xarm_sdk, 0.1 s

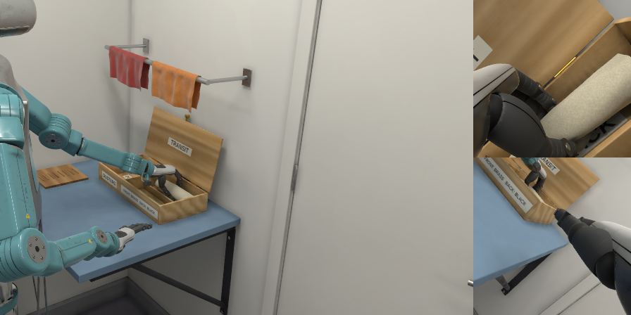R 364 -154 850, 34 23 -91, 75 52 41, 30, tips 56 104 74, 27 144 97, 5 154 102. L 671 238 846, 41 7 -91, -90 -14 -42, 32, tips 16 -21 125, 21 -68 126, 4 -67 126. Base. Camera -52 -1382 1675, 49 80 -36, 87 -49 9
right.set_servo_cartesian([364.5, -153.5, 849.9, 155.5, 0.4, 124.8])
right.set_gripper_position(263)
right.move_thumb(55.9, 103.8, 74.4)
right.move_index(26.9, 143.5, 96.8)
right.move_middle(4.6, 153.5, 101.5)
left.set_servo_cartesian([671.0, 237.9, 846.1, -155.1, 0.1, -81.0])
left.set_gripper_position(284)
left.move_thumb(15.9, -20.8, 125.2)
left.move_index(20.9, -68.2, 126.0)
left.move_middle(3.5, -67.4, 125.8)
base.move(0.0, 0.0, 0.0)

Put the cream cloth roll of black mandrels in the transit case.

right.set_servo_cartesian([364.1, -153.6, 850.1, 155.5, 0.4, 124.8])
right.set_gripper_position(262)
right.move_thumb(55.9, 103.8, 73.9)
right.move_index(26.6, 143.6, 96.3)
right.move_middle(4.8, 153.0, 101.4)
left.set_servo_cartesian([671.0, 237.7, 846.9, -155.1, 0.1, -81.0])
left.set_gripper_position(156)
left.move_thumb(18.0, -57.7, 112.2)
left.move_index(20.1, -45.2, 118.0)
left.move_middle(4.5, -54.1, 120.9)
